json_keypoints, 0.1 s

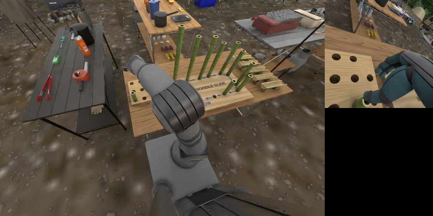R 505 86 180, 10 10 -99, 75 -66 1, 41, tips 13 13 105, 17 66 105, 4 66 106. Base. Head -17 59. Camera 5 139 653, 50 -15 -85, -29 -96 0
{"arm": {"points": [493.1, 74.6, 299.3, 482.2, 106.5, 180.3, 527.5, 66.4, 180.7], "thumb": [12.6, 12.8, 104.7], "index": [17.4, 65.9, 105.2], "middle": [3.7, 65.9, 105.7]}, "base": [0.0, 0.0, 0.000], "head": [-0.299, 1.026]}

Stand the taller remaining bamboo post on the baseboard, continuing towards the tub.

{"arm": {"points": [488.4, 139.3, 289.8, 468.8, 163.1, 170.0, 519.0, 129.2, 170.3], "thumb": [12.6, 12.3, 104.7], "index": [17.4, 65.9, 105.1], "middle": [3.7, 66.0, 105.7]}, "base": [0.0, -0.1, 0.000], "head": [-0.296, 1.027]}
